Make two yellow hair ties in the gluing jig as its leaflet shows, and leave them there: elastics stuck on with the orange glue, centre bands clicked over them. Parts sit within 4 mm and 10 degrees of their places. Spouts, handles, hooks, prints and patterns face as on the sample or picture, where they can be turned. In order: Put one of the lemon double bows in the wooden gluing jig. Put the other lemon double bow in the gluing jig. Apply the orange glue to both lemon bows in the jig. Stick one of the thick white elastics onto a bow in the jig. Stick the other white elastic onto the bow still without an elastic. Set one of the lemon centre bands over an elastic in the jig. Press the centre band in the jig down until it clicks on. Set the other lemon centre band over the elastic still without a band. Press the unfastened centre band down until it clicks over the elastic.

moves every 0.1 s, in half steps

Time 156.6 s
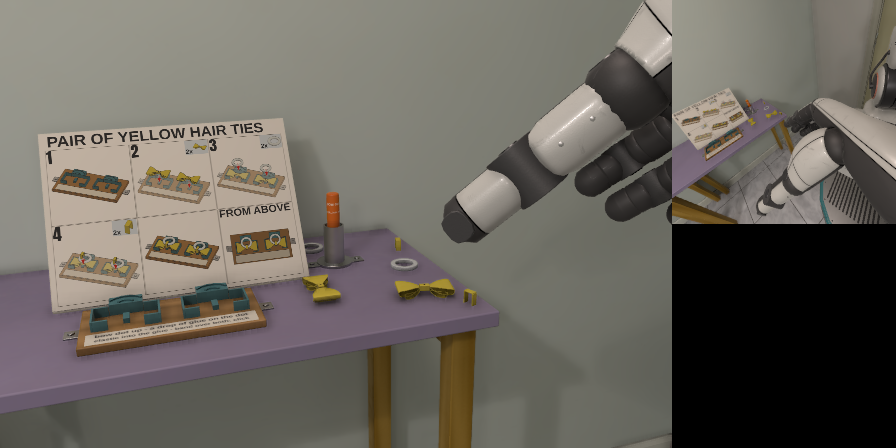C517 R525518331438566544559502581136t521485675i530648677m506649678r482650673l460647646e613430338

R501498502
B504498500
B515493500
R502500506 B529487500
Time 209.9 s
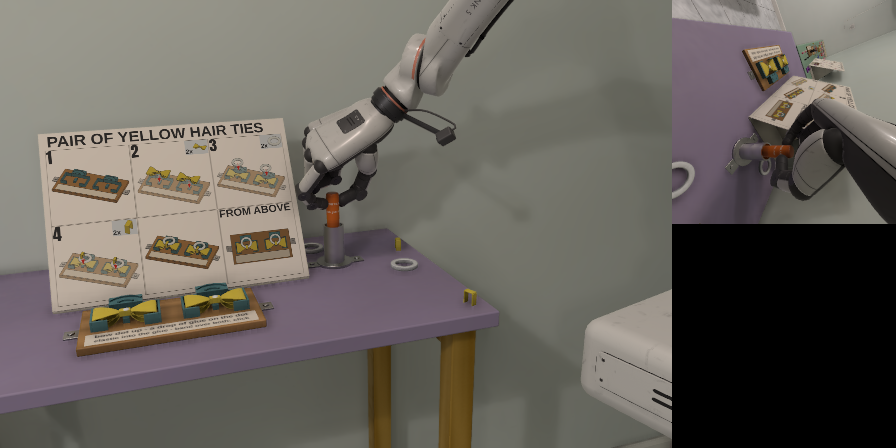C517 R495572517481587545409502458008t525545655i525584657m509564589r486561579l469560572e579454432

Rt501499500i500502500
Rt501498500i500502499
Rt500497499i499502499
Rt499492500i499509500m500499505r500499502l500499502
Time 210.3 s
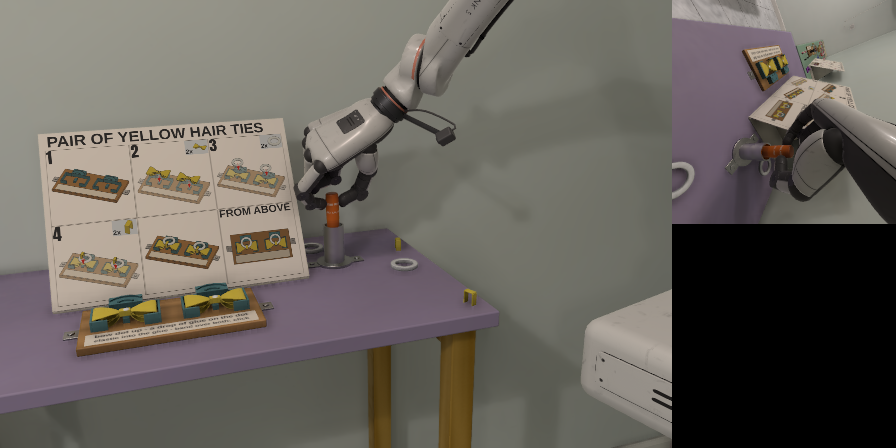C517 R495572517481587545409502458011t525543654i525587656m509564589r486561579l469560572e579454432

Rt498488501i498514500m500499508r500497509l501497507
Rt498490502i498512500m500499508r500499507l501498505
Rt499495500m499500508r500499504l501498507
Ri500502500m499499507r500500503l500500504
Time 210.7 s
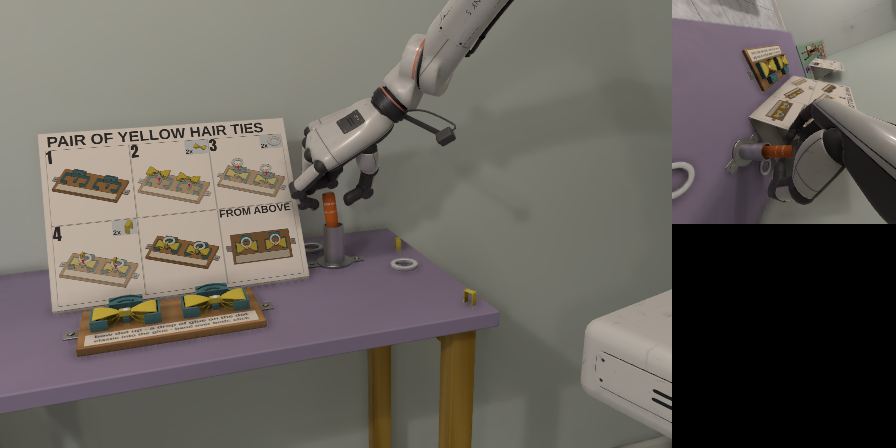C517 R495572517481587545409502458028t523532656i523600657m509563597r486559586l469557578e579454432

Rm500499507l500500502
Rr500500503l500500502
Rm500500502r500500503
R502484499r500500503
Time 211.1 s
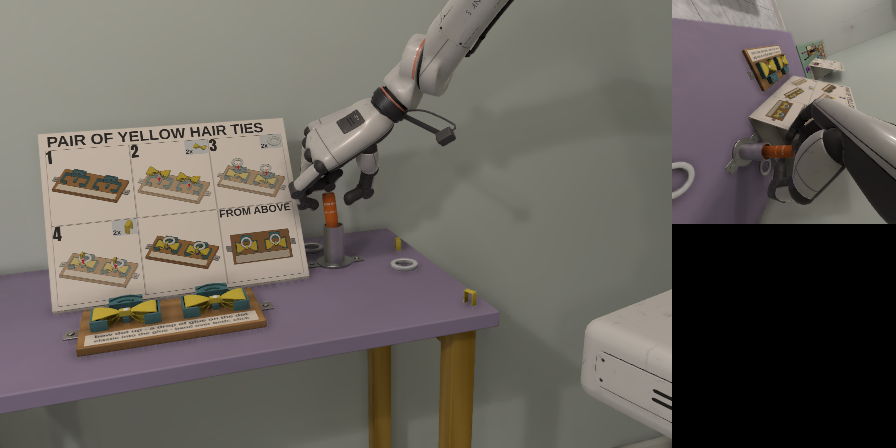C517 R495572517481587545409502458029t523531655i523601657m509562605r486558590l469557583e579454432

R502458499r500500503l501499501
R511440496498502501500r500499502l501499501
R529440491493502498500l501499501
R551468486488504496500r500499501
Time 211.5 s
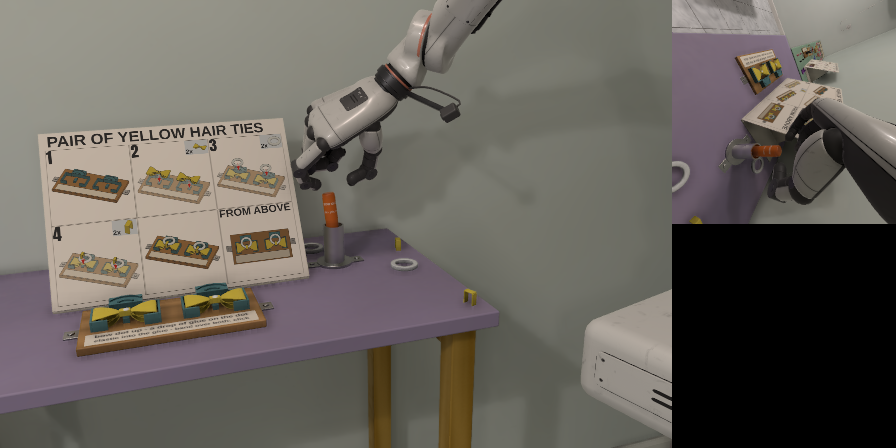C517 R497561516481588544409501458029t523531655i523601657m509562605r486557593l470556584e582450428

R574508481483508496500
R586544477479508495500
R586564479476508494500
R577574483476508492500
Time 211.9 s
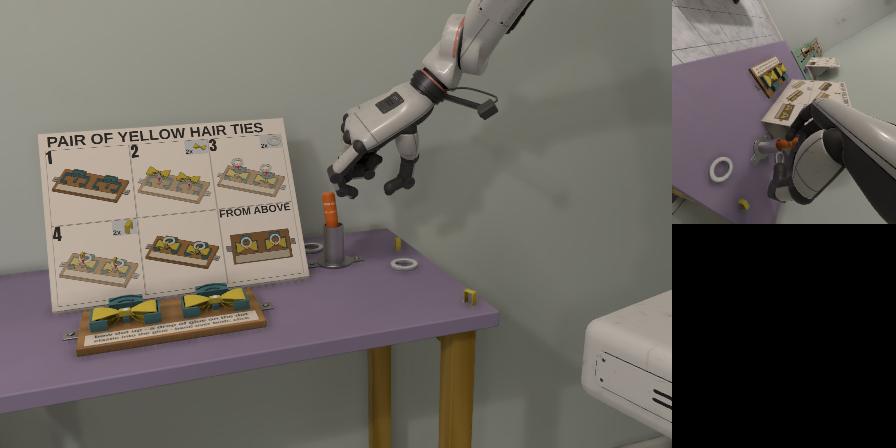C517 R514568511486594532407499464029t523531655i523601657m509562605r486557594l470555584e587449429

R570582485478508494500
R556584489483508494500
R533582496490506495500
R513564499495502498500
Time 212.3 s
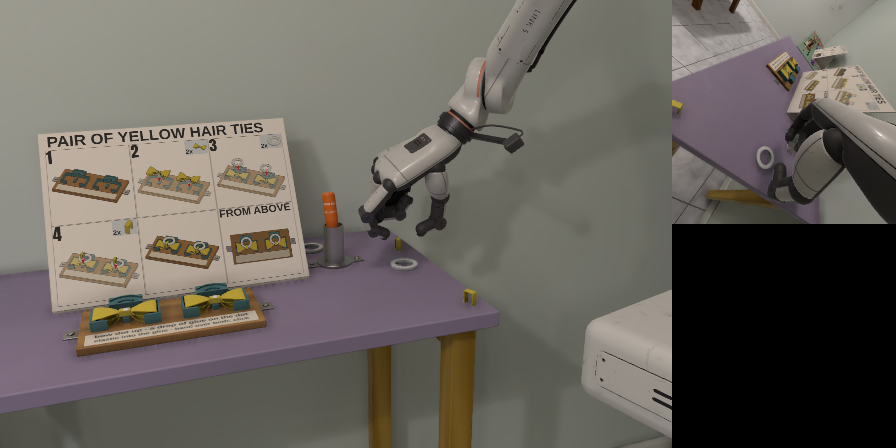C517 R526587509491597520405497469029t523531655i523601657m509562605r486557594l470555584e588455438

R504534499
hold
hold
hold
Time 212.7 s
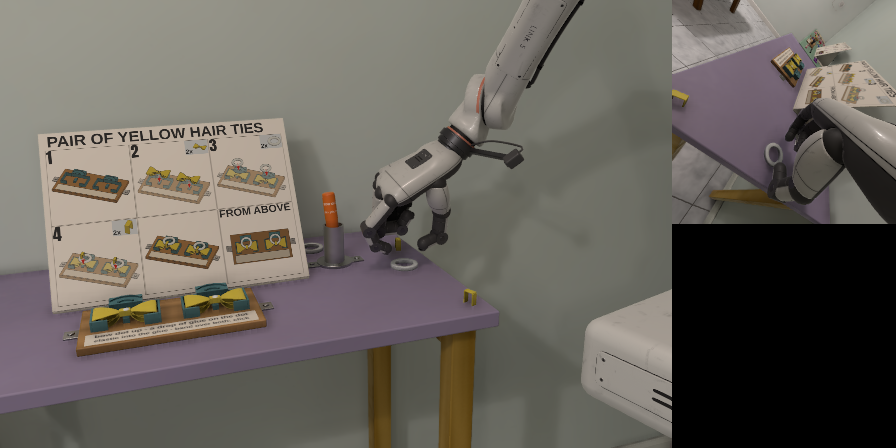C517 R526591509491598519405497469029t523531655i523601657m509562605r486557594l470555584e588457440

hold
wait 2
R500514500
R501530502
R502534499
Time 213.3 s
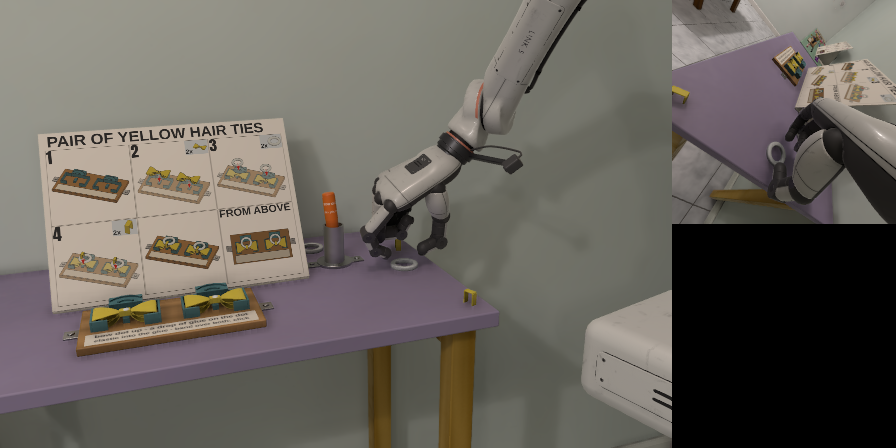C517 R526593509491598519405498469029t523531655i523601657m509562605r486557594l470555584e587459442

R502522499
R502510499
hold
hold
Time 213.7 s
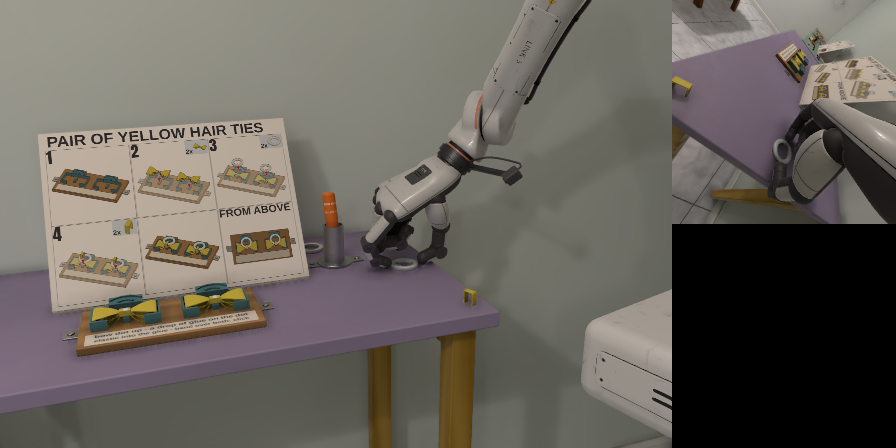C517 R526598509491598519405498469029t523532654i523601657m509562605r486557594l470555584e586461443

Rt500505500i500498500
Rt501508500i501495500
hold
Rt500501500i500499500
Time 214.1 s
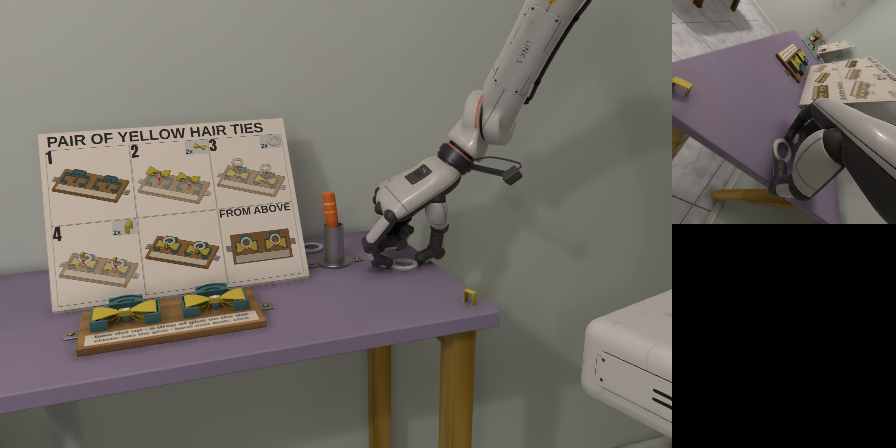C517 R526598509491598520405498469023t524536655i524599657m509562605r486557594l470555584e586461443

Rt500501499i500497498m500500498r500500498l500500499
Rt500502499i500496498m500499495r500500496l501501496
Rt500504499r500500496
Rm500500495r500500496l501501496
Rm500500495r500500496l500501497
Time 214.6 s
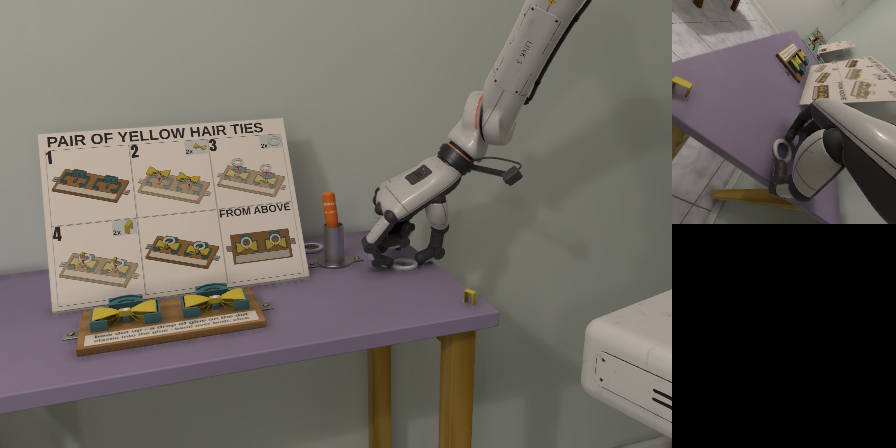C517 R526598509491598519405498469022t524537654i524598656m509562599r486557589l470557580e586461443

Rr500500496l500501497
Rm500501496r500501497l500501497
hold
Rr499502498
hold
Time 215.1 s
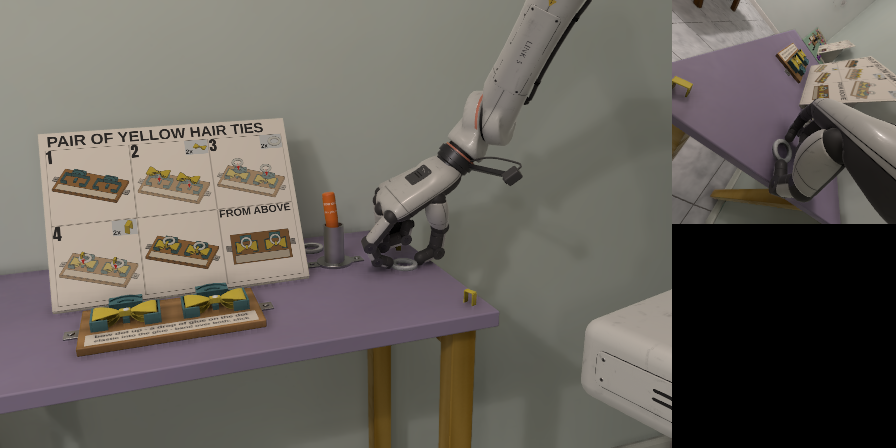C517 R526598509491598520405498469022t524537654i524598656m509563594r486558584l470558576e586461443

hold
R499470498
R499442496
R494420485504494505500
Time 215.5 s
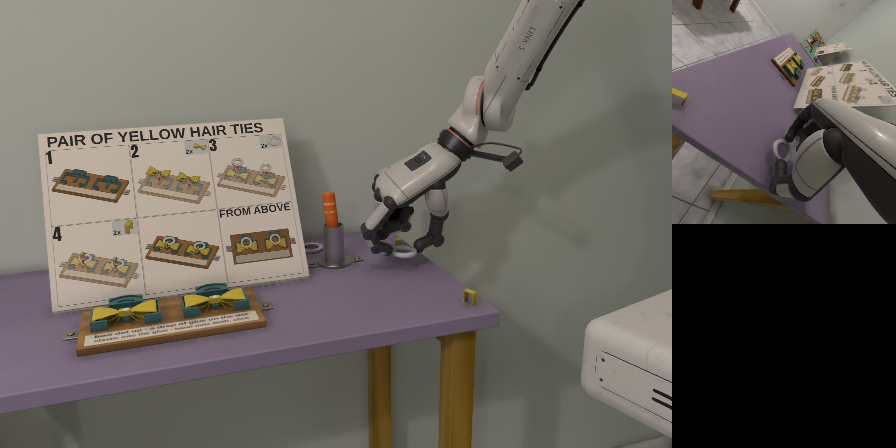C517 R526590509490597520405497469022t524537654i524598656m509563594r486559584l469558576e587458440

R488414470506490510500
R479410457507486512500
R468416450508484514500
R443438447504484511500
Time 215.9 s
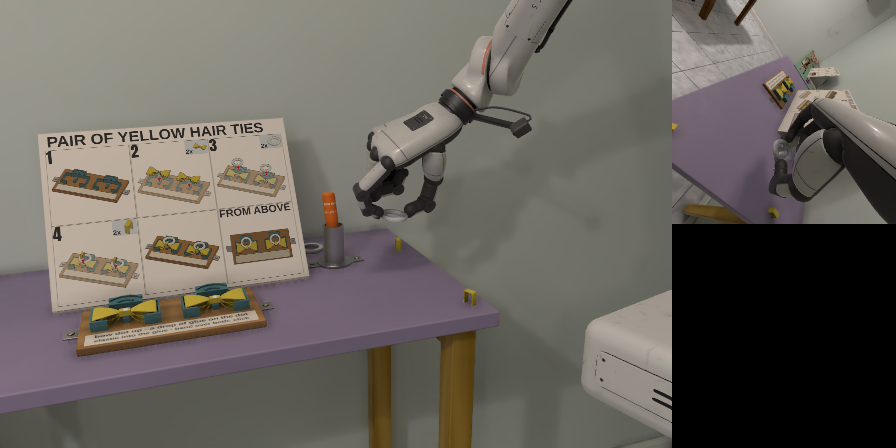C517 R519571500479595525409491459021t524537654i524598656m509563594r486559584l469558576e590447429

R421464447500488506500i500497499
R404490454498492501500
R400504458499496498500
R398512461499496498500
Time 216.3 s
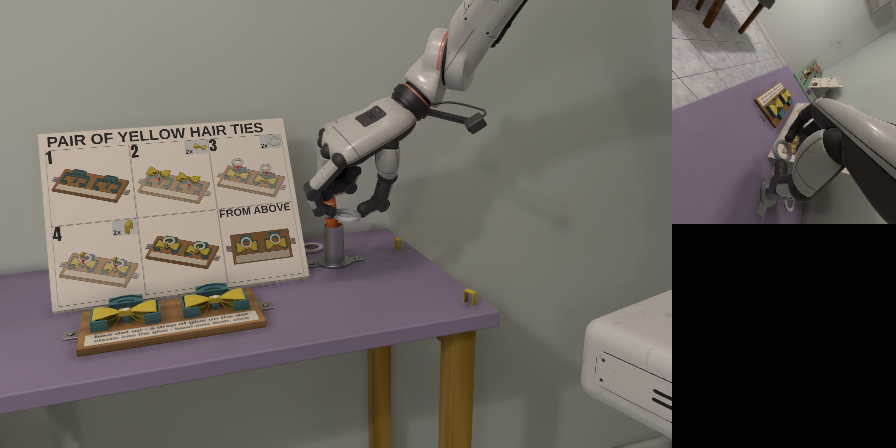C517 R501570491478595523412491454021t524538654i524597656m509563594r486559584l469558576e583447425

R400512460497496499500
R398512459497496499500t500503499i500497500r500501499
R398512461499496498500t501504499i501496500m500501498r500501498l500500499
R398512459499498498500i501496499m501501497r500501497l500501498
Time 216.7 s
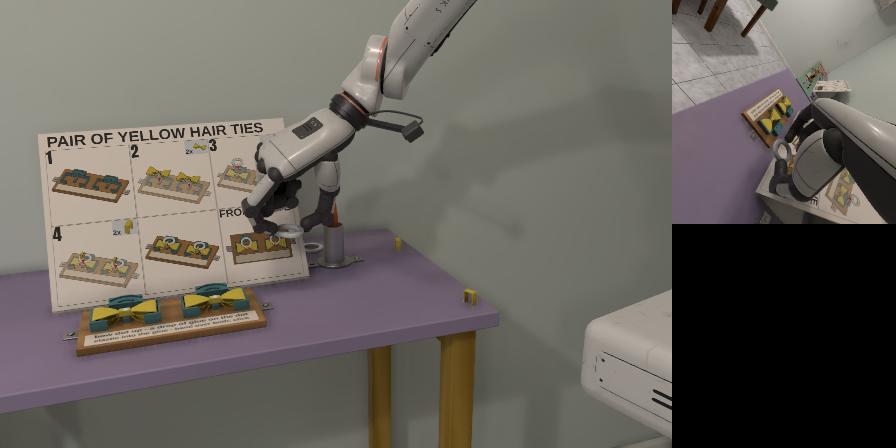C517 R476573482481596521413493452021t524538654i524597657m509563593r486560583l469558575e572452425

R400512460499498498500t501504499i501495499m501501496r500501497l500501497
R398512461499496498500t500505499r500501497
R399512462499496498500m500500498
R398512461498496501500r499501499
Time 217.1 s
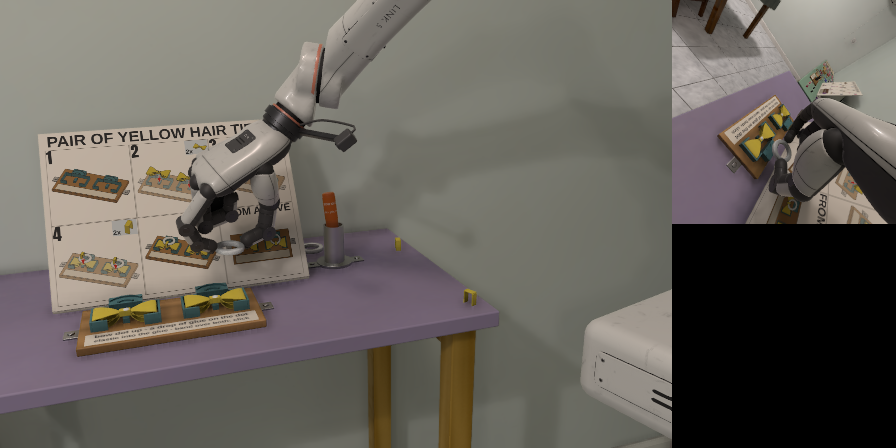C517 R457576474484597519413496450020t524538654i524596657m510564590r486560580l469559573e560460424

R398512461498498501500
R398512461499498498500
R397512461499496498500
R399514462500496500500
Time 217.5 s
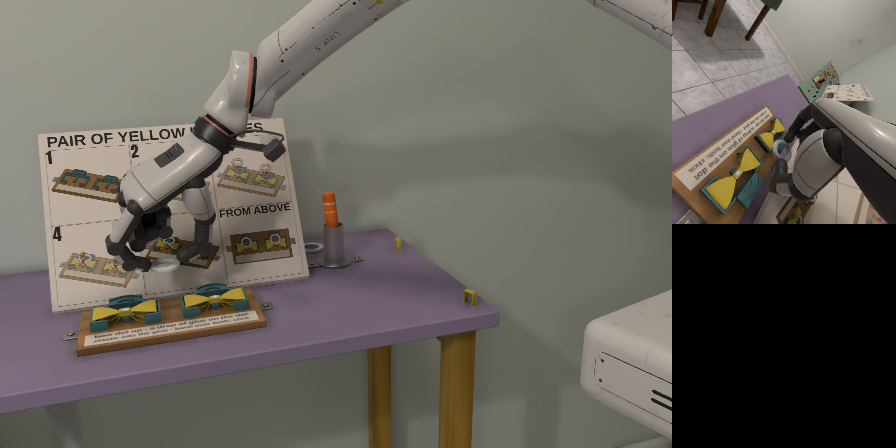C517 R434579466487598518414498448020t524539654i524596657m509564589r485561580l469559573e547472423

R406518464500498500500
R440536474
R474550489
R496536500500500504500
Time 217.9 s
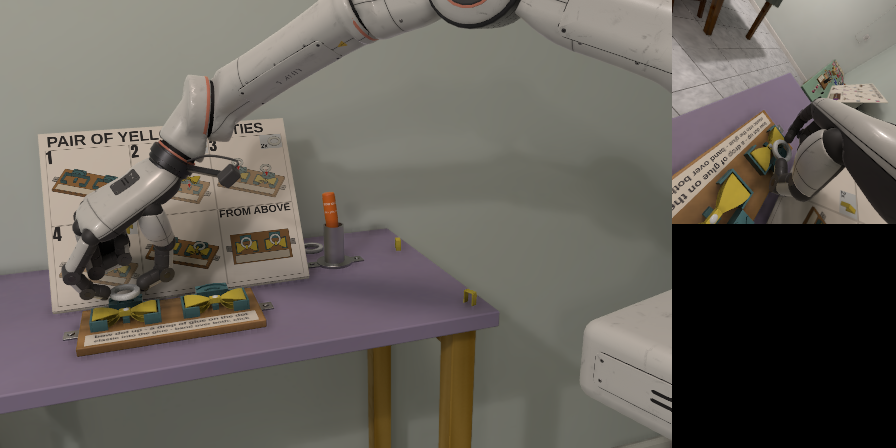C517 R421588460488598517415499447019t524539654i524596657m509564589r485561580l469559573e538486422

hold
hold
R503498501
hold
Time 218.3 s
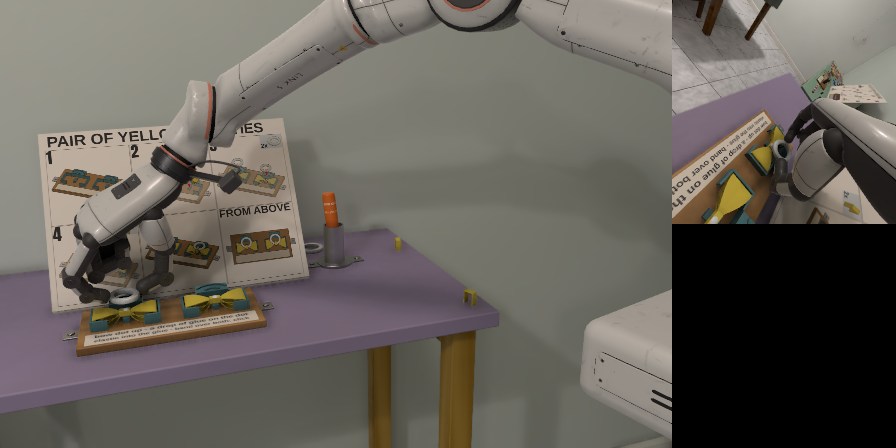C517 R420588460487598517415498447019t524539654i524596657m509564589r485561580l469559573e538487422

hold
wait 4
Ri500495498r500501499
hold
hold
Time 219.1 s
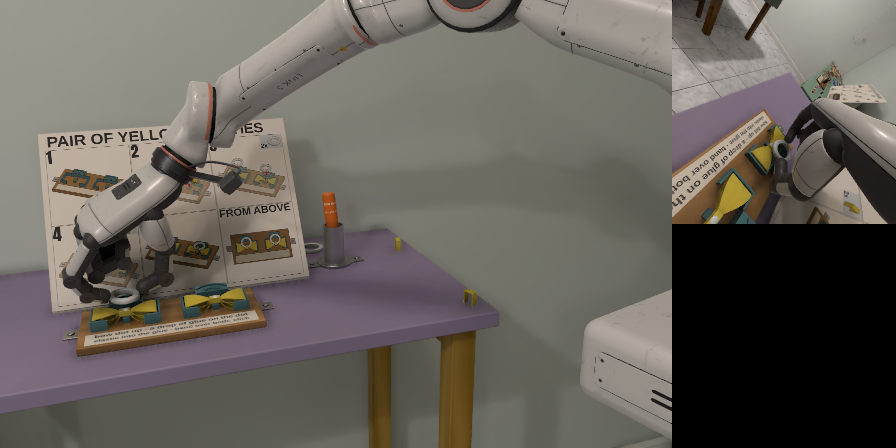C517 R420589460487598517415497447019t524539654i524595656m509564589r485561579l469559573e538487422

R502500499
R500502500
R499504498
R501502497
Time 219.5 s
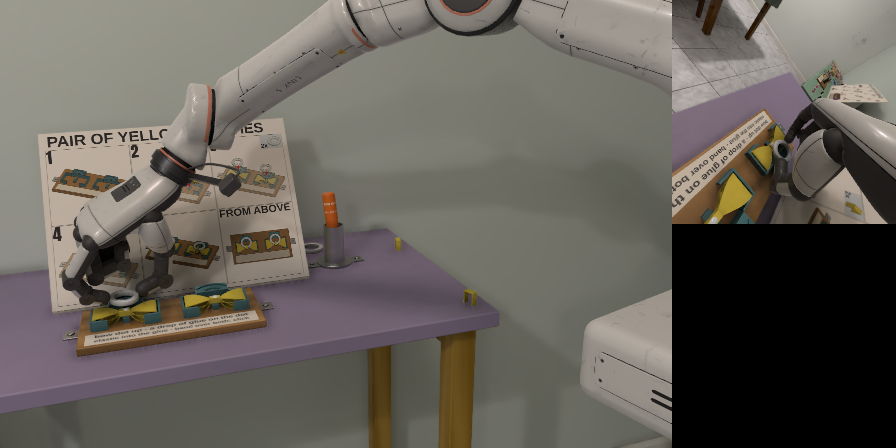C517 R420590460487598517415497447019t524539654i524595656m509564589r485561579l469559573e537488422

hold
hold
R503498501i500497499
R503500501t500501500i500499500
Rt500499500i500501500
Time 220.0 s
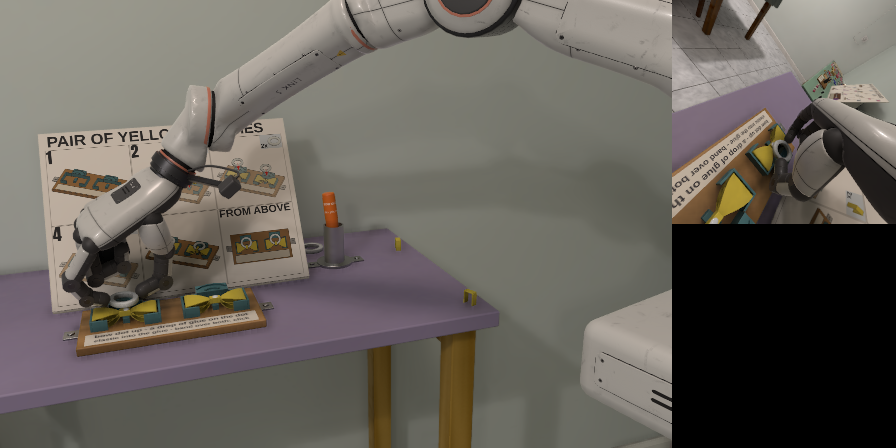C517 R420590460487598517415497447019t524539654i524596657m509564589r485561579l469559573e537489423

Rt500498500i500501500
R504494499t500498500i500502500
R504490499t500497500i500502499
R502484499t499496500i499504500
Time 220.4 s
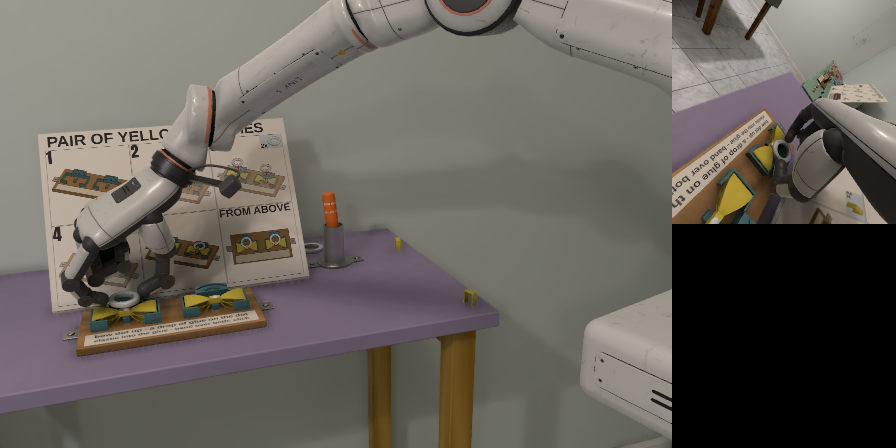C517 R420589460486598517415497447023t524537655i524598656m509564589r485561579l469559573e537488422

R502480499
R502476499i500502500m500499506r500500504l500500503
R504476499t500499500m500499508r500499506l500499505
R504484499t500499500m500500508r500497510l502496506
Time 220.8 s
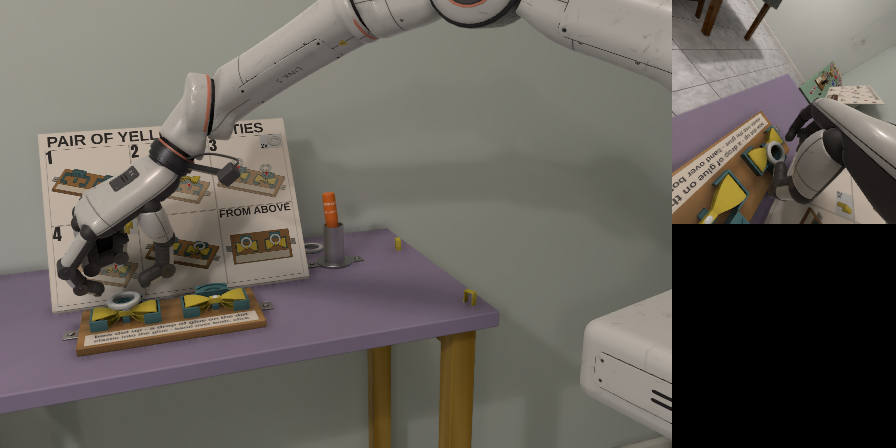C517 R420585460486598517415497447027t523533655i523601656m509563594r486561583l468559575e538486422

Rm499500509r500498506l501497507
Rm499499508l500500504
Rr500500503l500501504
hold
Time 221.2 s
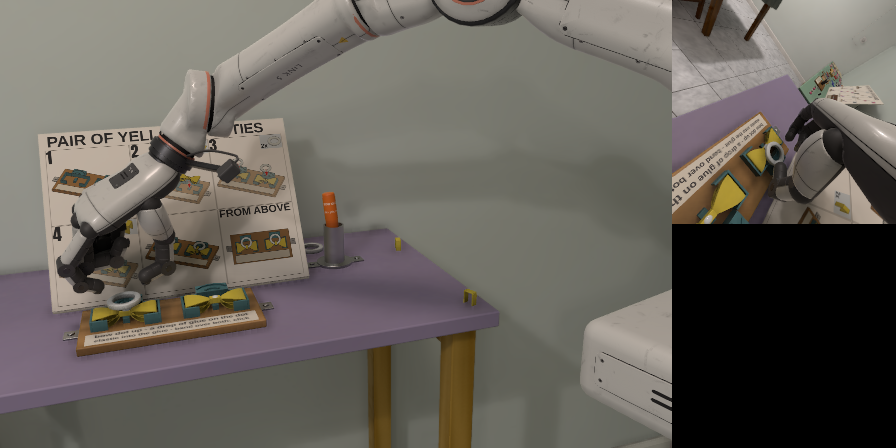C517 R420585460487598517415497447027t523533655i524601656m508562604r486559590l469557582e538486422

Rm500500501r500500503
Rr500499502l501499501
Rl501499501
Rr500499501
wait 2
R519462505501500504500t500499500
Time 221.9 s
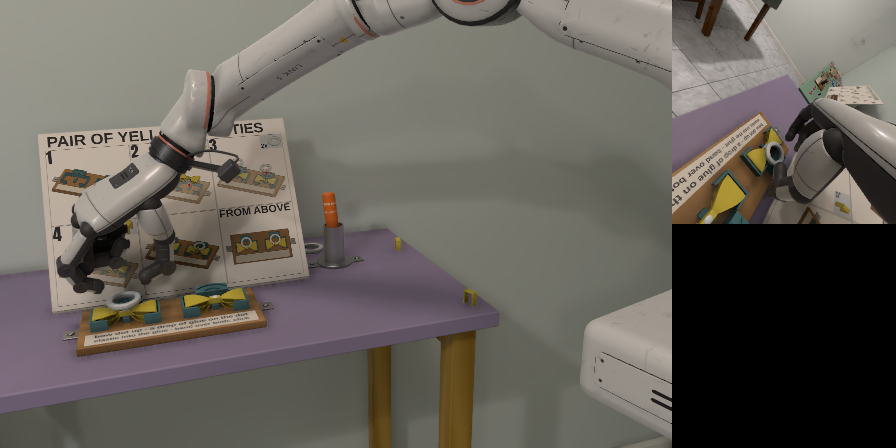C517 R420585460487598517415497447027t523533655i524601656m508562605r486557593l470555585e538486422

R539430512503502507500
R565418522505504513500
R584436527503504514500
R592444532504504516500
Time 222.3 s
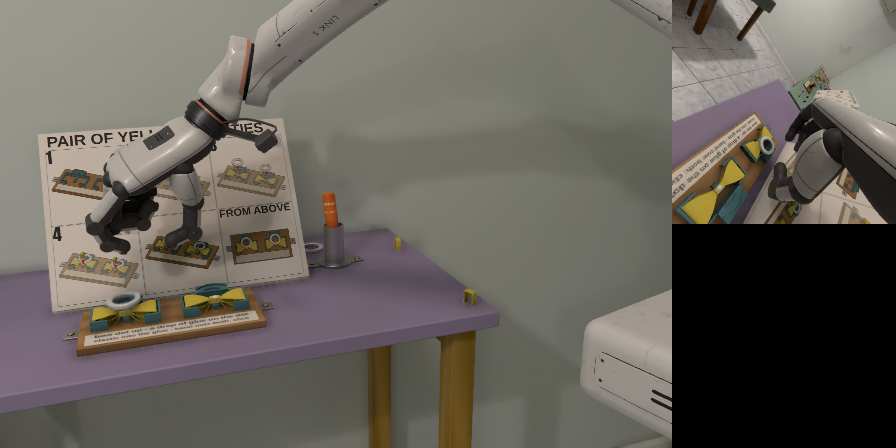C517 R432570465478595520414491449028t523532655i524601656m508562605r486557593l470555585e550467420

R592446532504504516500
R593448534503502514500
R593450541503502512500
R593456549502504510500
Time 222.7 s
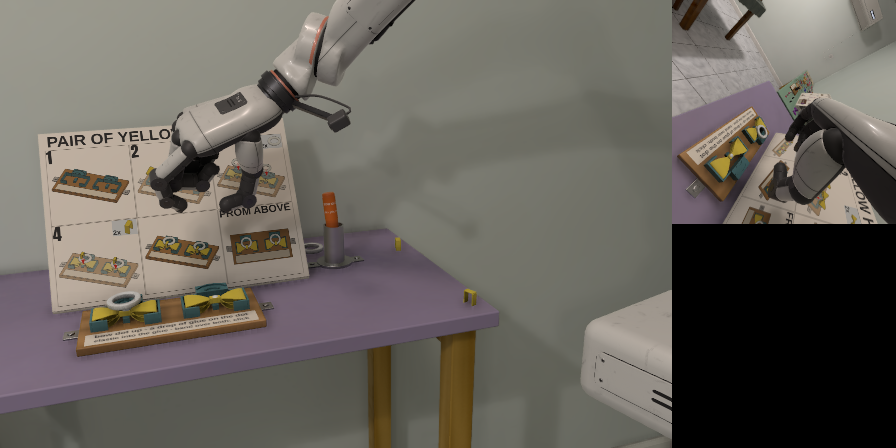C517 R451559473467591524415483451028t523532655i524601656m508562605r486557593l470555585e565452419

R590464553501504508500
R588472560500502504500
R586478565499502503500
R586484571
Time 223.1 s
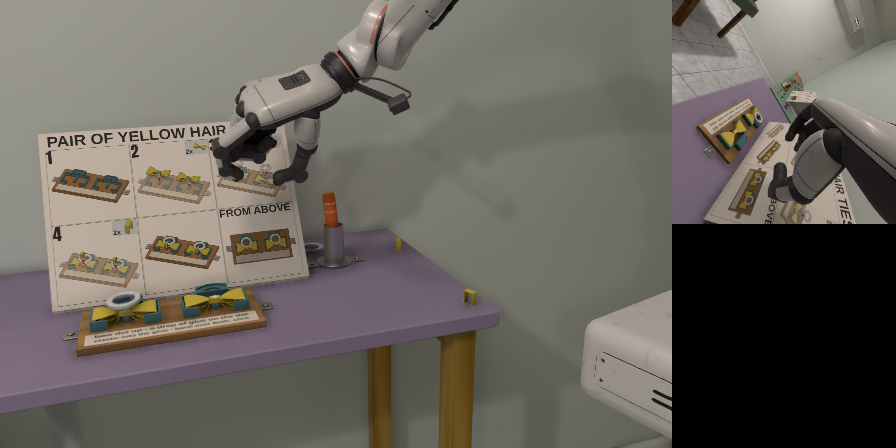C517 R469552486463589526415478453028t523532655i524601656m508562605r486557593l470555585e576447420

R582490573499502498500
R582492577
R580492576497502499500
R580494578
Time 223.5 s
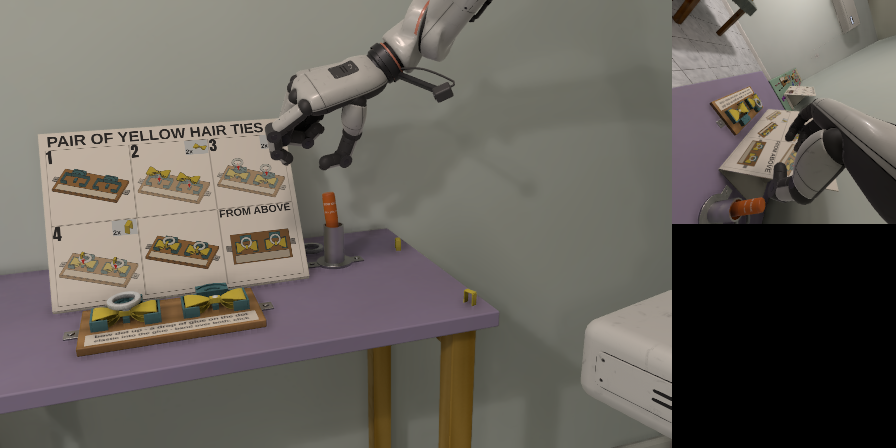C517 R487550501463589526414477454028t523532655i524601656m508562605r486557593l470555585e583448426

R578496579499502496500
R570506580496504495500
R555522579493506494500
R528544575491508493500
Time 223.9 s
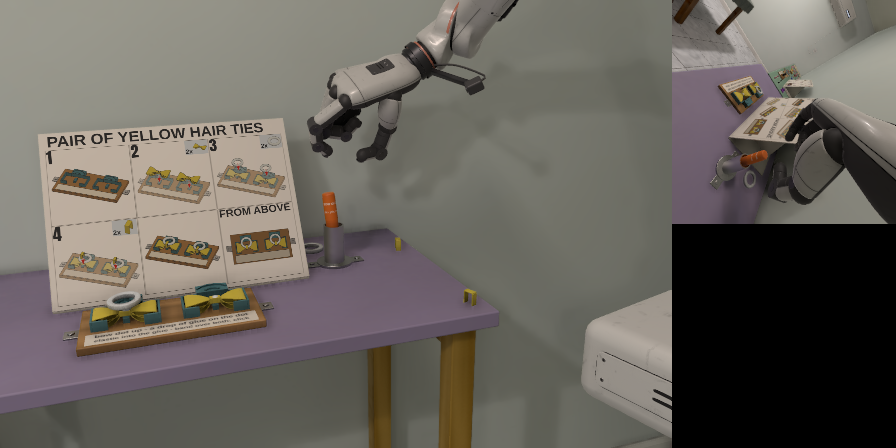C517 R502552518465591524413478457028t523532655i524601656m508562605r486557593l470555585e586454436

R503560568491510493500
R484570558488510492500
R476570548490508491500
R471570541492506490500
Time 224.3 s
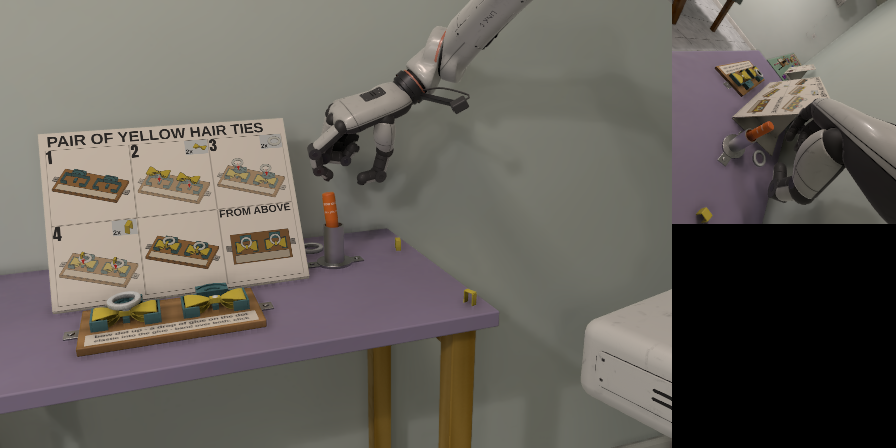C517 R500567531472595516409480464028t523532655i524601656m508562605r486557593l470555585e582470449

R468570534496504489500
R468568521501496487500
R468564506506486483500
R466560496508484482500
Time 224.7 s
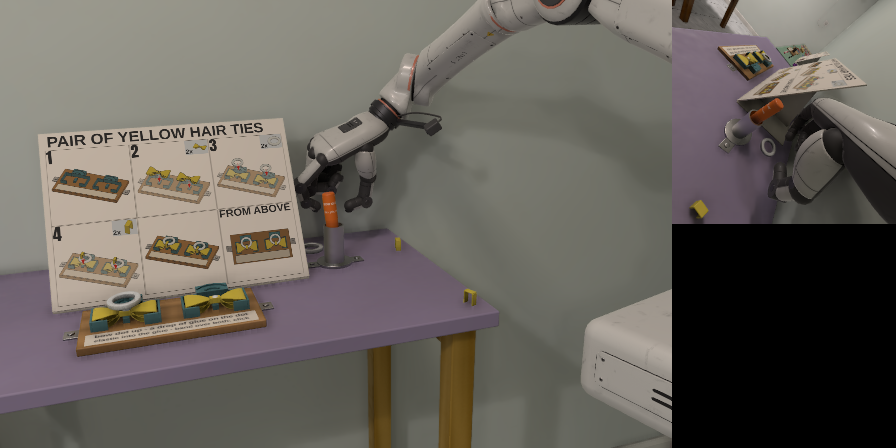C517 R494582537483598514408489461028t523532655i524601656m508562605r486557593l470555585e575488456

R467552492509486486500
R468540491507490491500
R468528491
R480514493
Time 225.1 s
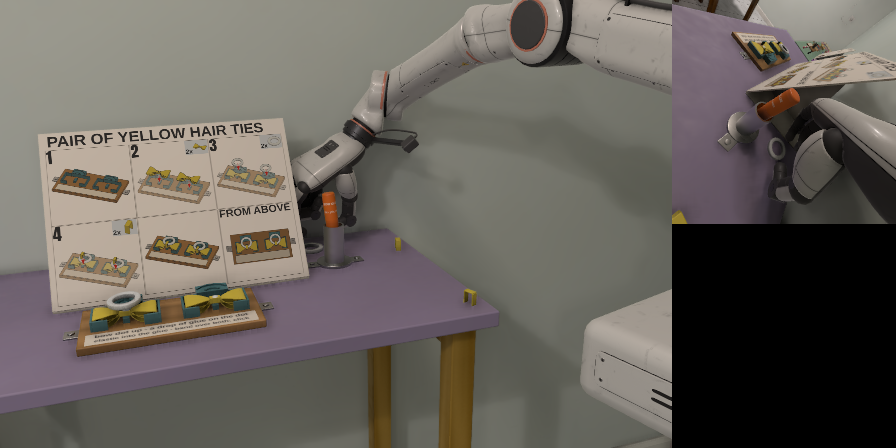C517 R487592535490598516411498454028t523532655i524601656m508562605r486557593l470555585e568499457

hold
hold
hold
hold
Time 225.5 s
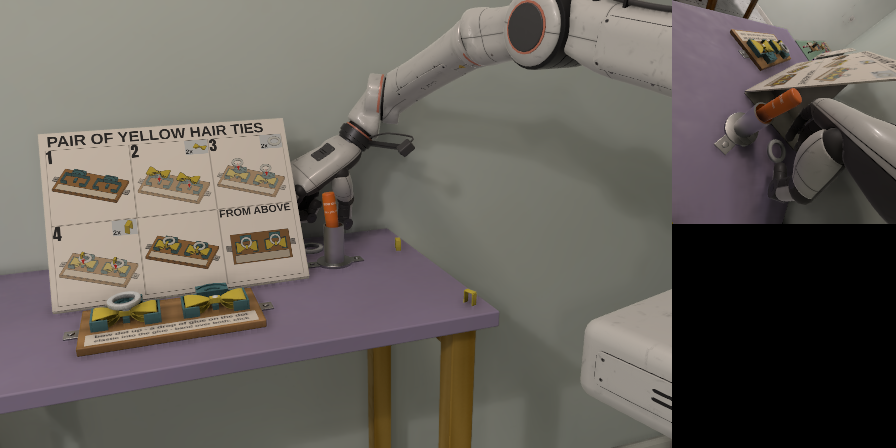C517 R486592535489598517411498455028t523532655i524601656m508562605r486557593l470555585e568499456

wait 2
R495510498
R490522495
R491528495
R497520497
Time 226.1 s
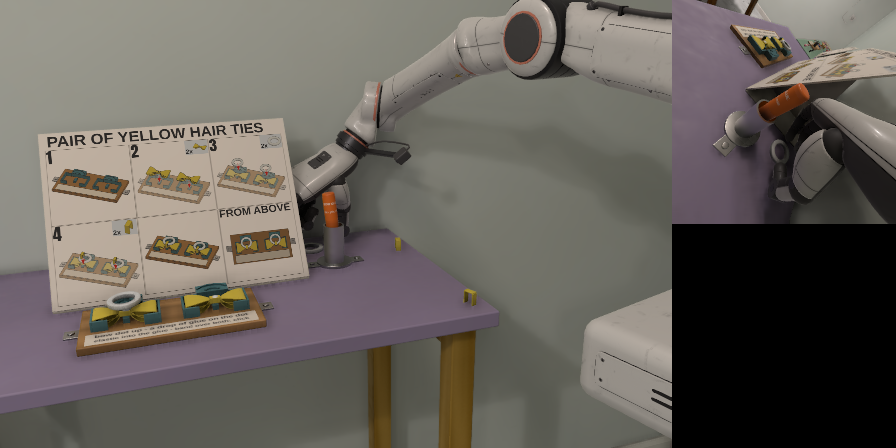C517 R485596534489598517411498455028t523532655i524601656m508562605r486557593l470555585e567503457

hold
R502500499
hold
hold
Rt501505500i500498500
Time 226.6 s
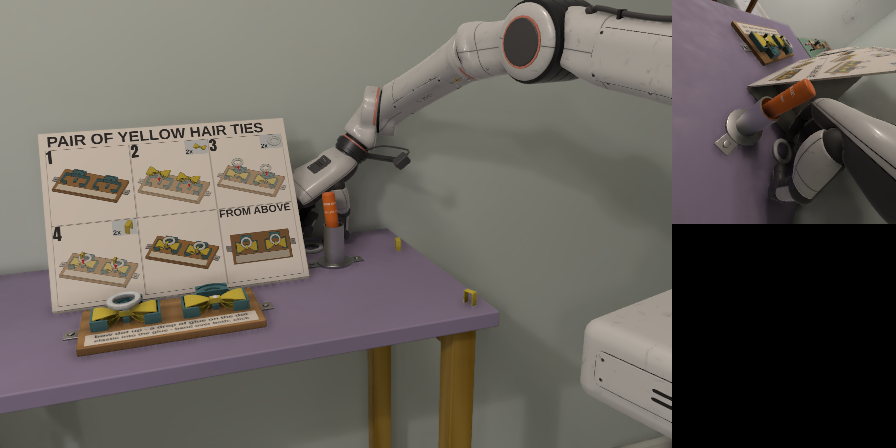C517 R485598534489598517411498455028t523532654i524601656m508562605r486557593l470555585e567503457

Rt501508500i500495500
Rt501507500
Rt499500500i500499500
Rt500501499i501498499m500500498r500500499l501500499
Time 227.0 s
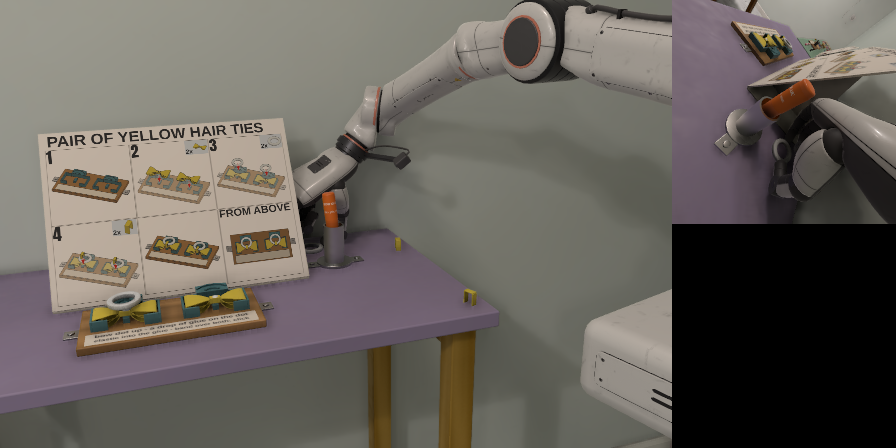C517 R485598534489598517411498455023t523536655i523599657m508562605r486557593l470555585e567503457

Rt500502499i500497499m500500495r500500496l501500496
Rt501504499i501496499
Rm501500495r500500496l501501496
Rm501500496r500500496l501501496
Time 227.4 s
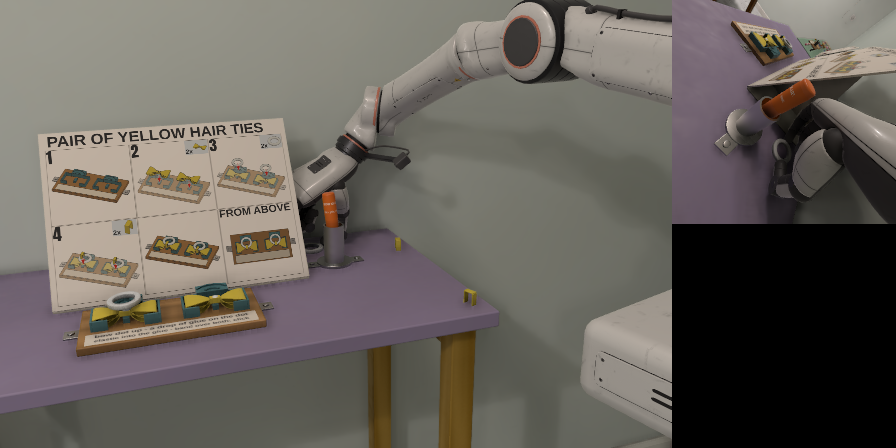C517 R485598534489598517411498455022t524536654i524598656m509562599r486557589l470556580e567503457

Rt500504499i500497499m500500496r500501496
Rm500500496r500501497l500501497
Rm500501497r500501498
Rr499502498
hold
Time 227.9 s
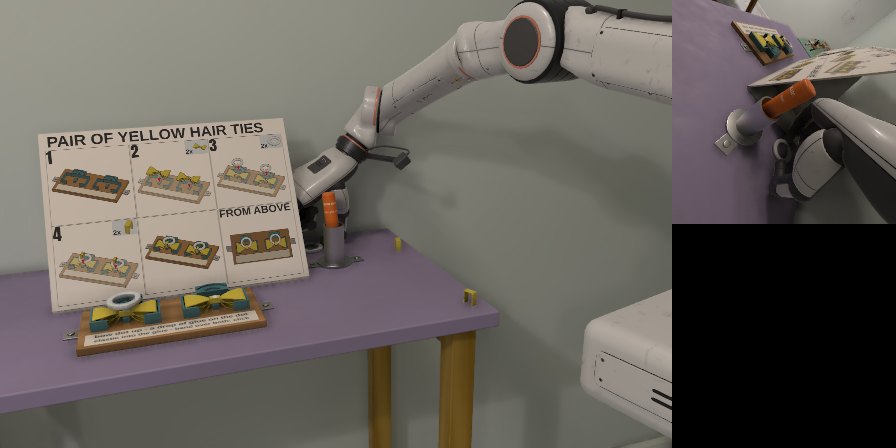C517 R485598534489598517411498455022t524537654i524597656m509563594r486559584l470557576e567503457

hold
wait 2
R509480501
R519462503
R533448508501502502500
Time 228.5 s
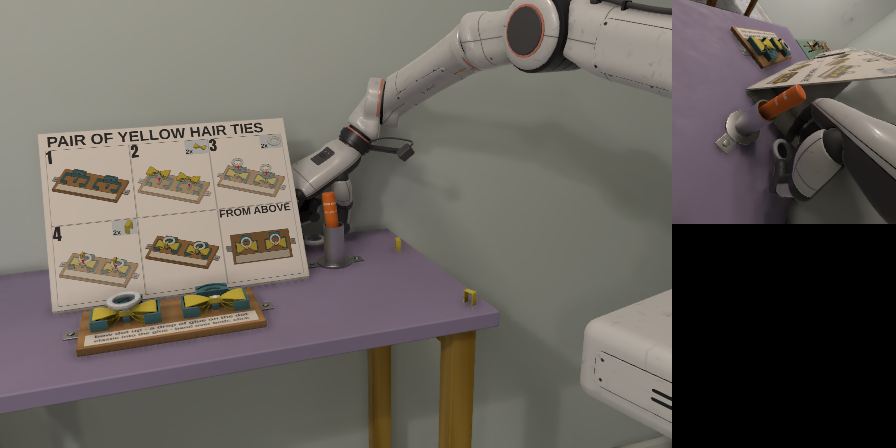C517 R487593535489598517411498455021t524538654i524597656m509563594r486559584l470557576e568500457

R545444510500504504500
R548432507496508512500
R547420499495514519500
R544410485497512520500
